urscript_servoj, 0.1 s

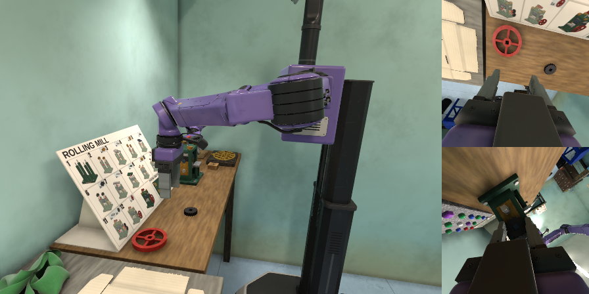R joints 80 47 66 72 144 76 -111, 513 -161 105, -18 86 -47, -93 1 37, 42. L joints 85 80 84 113 -66 -97 63, 438 370 155, 0 1 -100, 0 -100 -1, 65. Torso joints 817. Base. Camera 214 1000 452, 13 -96 -25, -99 -15 4
servoj([1.3897, 0.8131, 1.1475, 1.2547, 2.5064, 1.3238, -1.9363]) # right
rq_move(141) # right
servoj([1.4906, 1.4002, 1.4578, 1.9783, -1.1515, -1.6861, 1.0966]) # left
rq_move(79) # left
set_torso([0.817])
set_base([0.000, 0.000, 0.0000])

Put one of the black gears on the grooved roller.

servoj([1.3912, 0.8137, 1.1474, 1.2553, 2.5061, 1.3248, -1.9356]) # right
rq_move(111) # right
servoj([1.4904, 1.4011, 1.4577, 1.9791, -1.1520, -1.6855, 1.0963]) # left
